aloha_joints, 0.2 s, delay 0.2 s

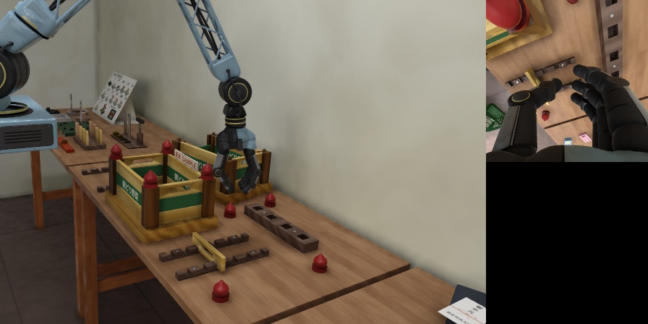R joints 25 39 1 112 -4 24 2, 637 -270 187, 7 -5 -100, 91 -40 9, 17, tips 0 -21 176, 30 19 179, 0 19 178, -30 20 178. Torso joints 667. Base. Camera -97 -1284 648, 57 77 -30, 82 -57 7
[0.441, 0.688, 0.014, 1.947, -0.067, 0.419, 0.042, 0.11, 0.000, -0.021, 0.176, 0.030, 0.019, 0.179, 0.000, 0.019, 0.178, -0.030, 0.020, 0.178, 0.667, 0.000, 0.000, 0.000]

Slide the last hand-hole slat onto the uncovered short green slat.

[0.693, 0.704, 0.129, 2.088, -0.194, 0.279, -0.281, 0.11, 0.000, -0.021, 0.176, 0.030, 0.019, 0.178, 0.000, 0.019, 0.178, -0.030, 0.020, 0.178, 0.666, 0.000, 0.000, 0.000]
